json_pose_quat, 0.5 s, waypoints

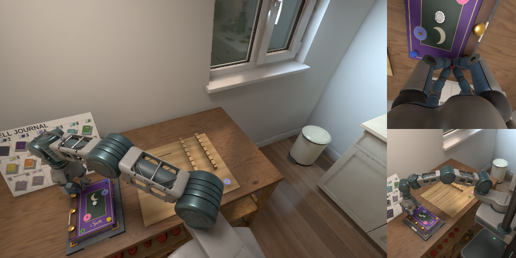R 544 466 94, -1 -1 -100, 44 90 -1, 13, tips 0 -15 158, 17 0 157, 0 17 158, -16 0 157. Base. Camera 18 136 793, 69 -24 -69, -33 -94 0
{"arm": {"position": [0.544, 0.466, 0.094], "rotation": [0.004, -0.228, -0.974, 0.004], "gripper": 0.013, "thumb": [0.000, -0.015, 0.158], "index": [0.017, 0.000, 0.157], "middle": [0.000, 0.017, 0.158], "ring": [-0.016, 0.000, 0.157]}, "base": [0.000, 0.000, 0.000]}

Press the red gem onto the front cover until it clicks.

{"arm": {"position": [0.546, 0.467, 0.088], "rotation": [0.001, -0.228, -0.974, 0.000], "gripper": 0.000, "thumb": [0.000, -0.014, 0.157], "index": [0.015, 0.000, 0.157], "middle": [0.000, 0.014, 0.156], "ring": [-0.014, 0.000, 0.157]}}
